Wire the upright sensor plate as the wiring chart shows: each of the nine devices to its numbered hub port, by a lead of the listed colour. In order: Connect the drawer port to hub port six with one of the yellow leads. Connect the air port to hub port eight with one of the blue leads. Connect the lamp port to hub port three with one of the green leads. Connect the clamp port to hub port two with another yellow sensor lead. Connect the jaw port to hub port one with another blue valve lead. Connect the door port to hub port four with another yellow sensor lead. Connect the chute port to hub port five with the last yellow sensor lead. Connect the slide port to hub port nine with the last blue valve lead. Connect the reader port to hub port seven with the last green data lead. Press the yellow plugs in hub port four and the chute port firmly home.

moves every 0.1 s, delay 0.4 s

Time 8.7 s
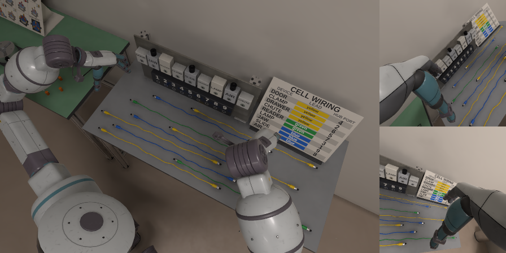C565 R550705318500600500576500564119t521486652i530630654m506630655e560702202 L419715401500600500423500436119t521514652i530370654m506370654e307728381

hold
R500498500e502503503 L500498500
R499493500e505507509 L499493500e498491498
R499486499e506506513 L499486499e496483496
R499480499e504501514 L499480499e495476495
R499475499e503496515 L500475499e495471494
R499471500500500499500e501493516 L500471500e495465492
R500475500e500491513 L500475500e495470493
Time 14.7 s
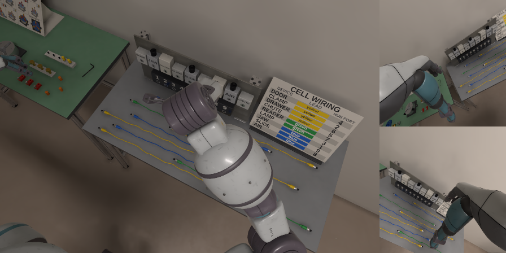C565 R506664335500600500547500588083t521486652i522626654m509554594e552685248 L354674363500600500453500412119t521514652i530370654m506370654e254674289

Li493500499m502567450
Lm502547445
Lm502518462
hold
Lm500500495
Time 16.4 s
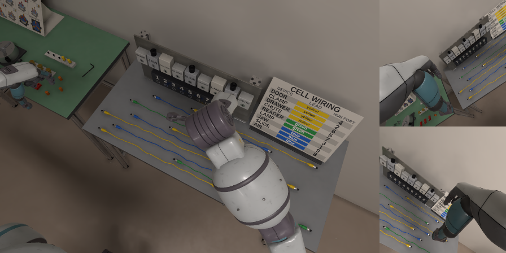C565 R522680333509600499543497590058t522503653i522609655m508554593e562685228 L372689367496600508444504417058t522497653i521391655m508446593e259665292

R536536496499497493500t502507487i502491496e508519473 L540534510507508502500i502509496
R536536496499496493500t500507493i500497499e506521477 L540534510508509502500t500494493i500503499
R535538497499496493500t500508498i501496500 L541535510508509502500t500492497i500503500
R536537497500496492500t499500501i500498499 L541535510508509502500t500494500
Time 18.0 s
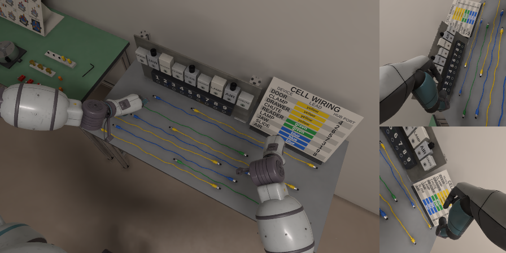C565 R585741327549587498520491598017t524531633i526582635m508554593e571714190 L440747386493587549410516460016t524467633i526417635m508446593e319648334

R536538498499497493500 L539535513508509502500e521560524
R536537500500496493500 L539534514507509502500e526548518
R535537501500496493500 L538534515507509502500e533535513
R533538504500496493500 L537533516507508502500
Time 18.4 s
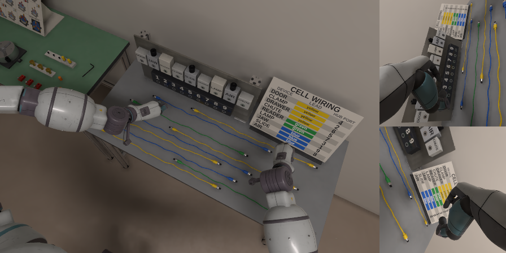C565 R602759325559581500512491599016t524533633i526584635m508554593e570720185 L459763390496580559404514475016t524467633i526416635m508446593e335671349

R532537507500497493500 L535533517507508502500e527540509
R529534509500497494500e499511514 L532531518506507501500e515557508
R524531510499497495500 L526529519505506501500e506568506
R523522512500498495500 L523521520506506500500e500569501
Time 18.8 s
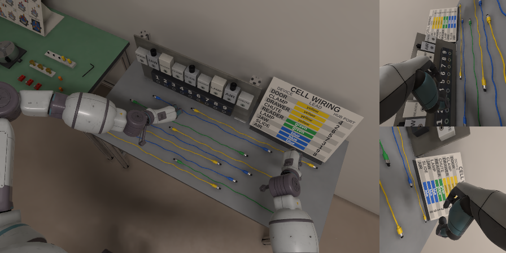C565 R617774325567575502507492599016t524533633i526584635m508554593e570724186 L475777396501574567401512488015t524467633i526416635m508446593e349686355

R521532511499498496500 L512520512504504501500e497556499
R524529513500498495500 L505507507
R517523509500498497500
R507511504
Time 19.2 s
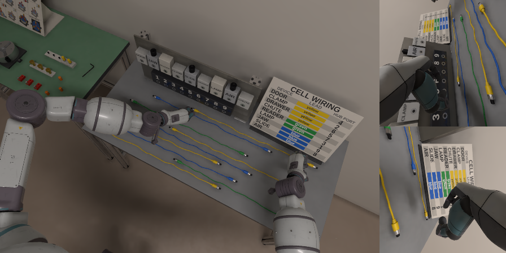C565 R629785328572569504502492600016t524533633i526584635m508554593e569727190 L488788402505570571401510497015t524467633i526416635m508446593e354703358

hold
hold
hold
hold
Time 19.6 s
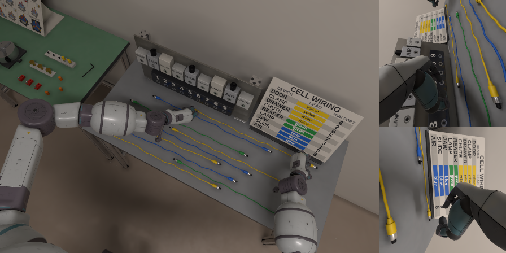C565 R638798333575566505499494600016t524533633i526584635m508554593e568733198 L491793406506568573400509501015t524467633i526416635m508446593e354717357

R501501500
R501501501
hold
L500500501
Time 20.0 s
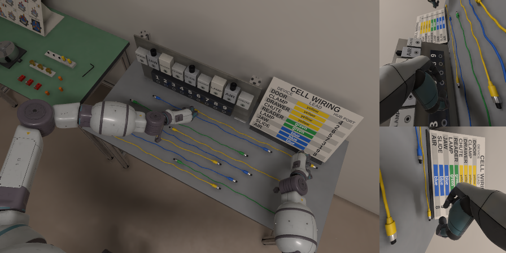C565 R638797333575565505499493600016t524533633i526584635m508554593e568733198 L491793406507567574400509501015t524467633i526416635m508446593e354717357

L500500501
hold
R502502501
R506507503500499499500 L500500500500501500500
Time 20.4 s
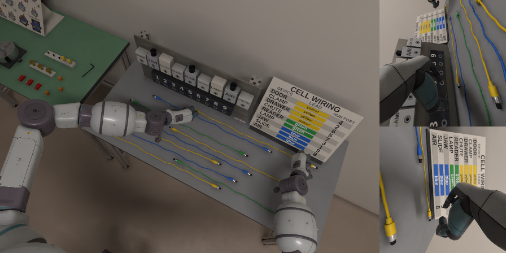C565 R638798333575565505499493600016t524533633i526584635m508554593e568733199 L491793406507567574400509501015t524467633i526416635m508446593e354717357

R508510505
R506508504
hold
hold
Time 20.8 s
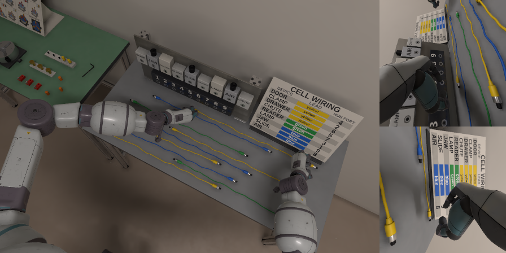C565 R638798333575565505499493600016t524533633i526584635m508554593e568734199 L491793406507567574400509501015t524467633i526416635m508446593e354717357

hold
hold
hold
R500500500
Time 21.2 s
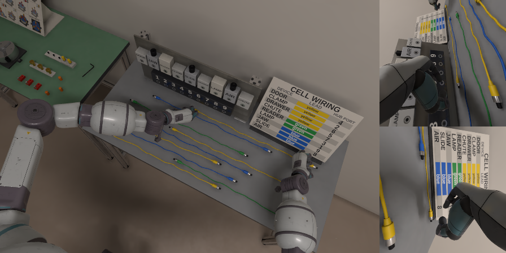C565 R641801335576565506498493600016t524533633i526584635m508554593e567735202 L491793406507567573400509502015t524467633i526416635m508446593e354717357

hold
hold
R509512505 L500500500
R517523510500500499500 L500501501
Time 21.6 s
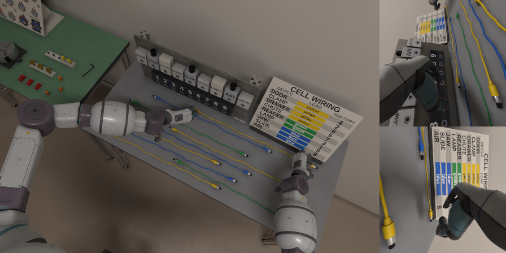C565 R641801335576565506498493600016t524533633i526584635m508554593e567735201 L491793406507567574400509502015t524467633i526416635m508446593e354717357

R514521509
hold
hold
R499498499501500500500 L499498498
hold
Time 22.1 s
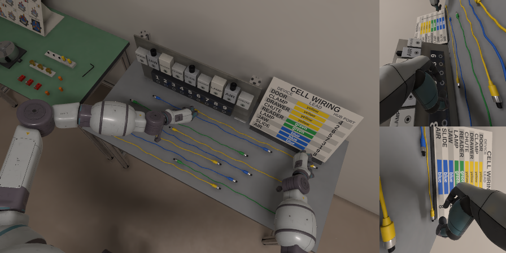C565 R644805336576565506498493600016t524533633i526584635m508554593e566737206 L491793406507567574400509502015t524467633i526416635m508446593e354717357

hold
hold
hold
R505505502500498500500 L500500500500500499500
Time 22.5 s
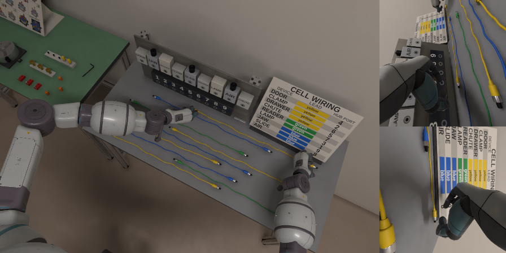C565 R646807337576564506498493600016t524533633i526584635m508554593e565739207 L491793406507567574400509502015t524467633i526416635m508446593e354717357

R508510504500495500500
R507509503
hold
hold
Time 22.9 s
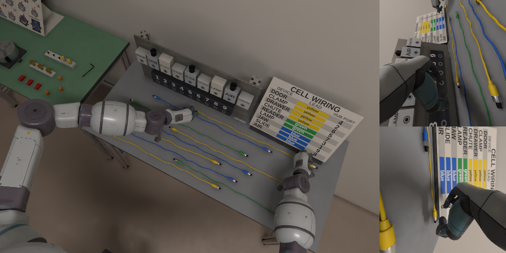C565 R646807338576564506498493600016t524533633i526584635m508554593e565739208 L491793406507567573400509502015t524467633i526416635m508446593e354717357

hold
hold
hold
R501503502500502500500 L500501501
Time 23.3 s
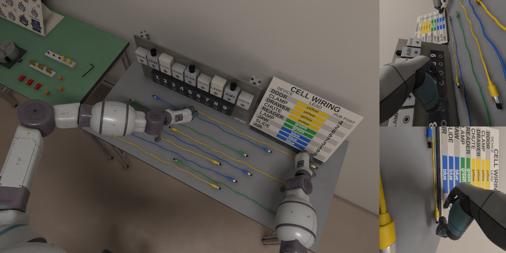C565 R648810339576564509494493600016t524533633i526584635m508554593e565739210 L491793406508567573400510502015t524467633i526416635m508446593e353718357

R502504503500503500500
R501503502
hold
hold
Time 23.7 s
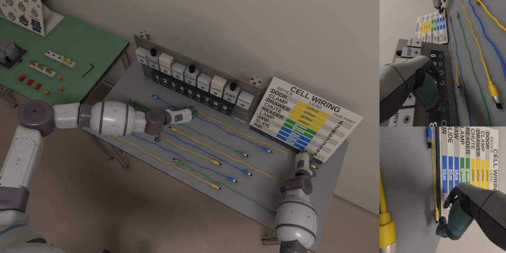C565 R648810339576564509494493600016t524533633i526584635m508554593e564739210 L491793406508567573401510502015t524467633i526416635m508446593e353718357

hold
hold
hold
hold
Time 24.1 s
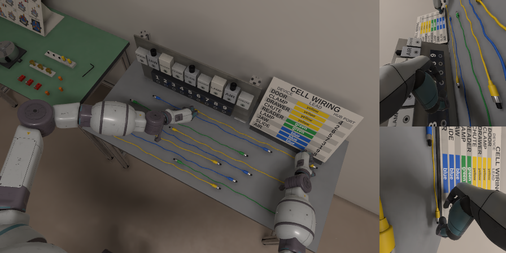C565 R649811339576564507497493600016t524533633i526584635m508554593e564740212 L491793406508567573401510502015t524467633i526416635m508446593e353718357

L499499501
L497498502501500501500
L495497504
L493496505501500501500
L491495507501500501500
L489493508501499502500
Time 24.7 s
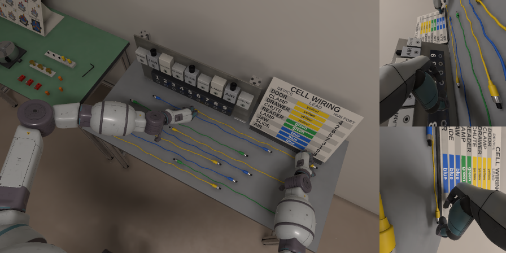C565 R649811339576564507496493600016t524533633i526584635m508554593e564740212 L491793407508567574400510502015t524467633i526416635m508446593e353717357

L487491510502499502500e492486500
L485489511502499502500e491484500
L482489512502499502500e490484500
L480488513502499503500
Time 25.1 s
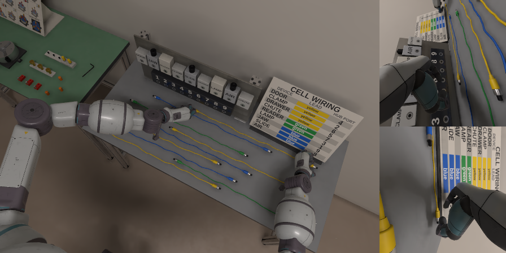C565 R649811339576564507496493600016t524533633i526584635m508554593e564740212 L487791409507566575400508502015t524467633i526416635m508446593e351715357

L478487514503499503500
L476485515503498503500
L473484516503498503500
L471482517503498503500e482476496
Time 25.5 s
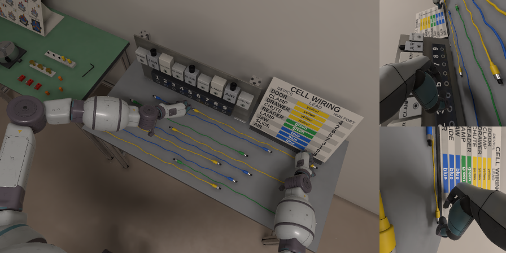C565 R649811339576564507496493600016t524533633i526584635m508554593e564740211 L482787413504564577400506501015t524467633i526416635m508446593e348710357

L469482517503498504500
L467481517503497504500
L464481516502497504500
Re500500499 L462479517502497504500e477477492
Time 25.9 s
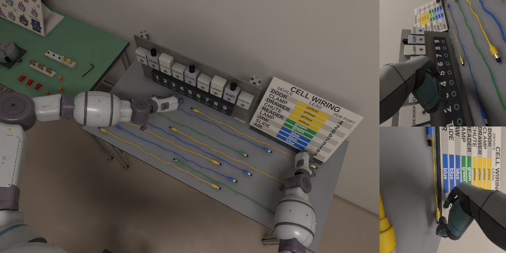C565 R649811339576564507496493600016t524533633i526584635m508554593e564740211 L471781420500561580400501499015t524467633i526416635m508446593e341703357

L460478516502497503500e477475491
R500500500e500498501 L459479515502496503500e476477490
Re501499501 L457477514502496503500e475478488
L454480513502495504500e473480487
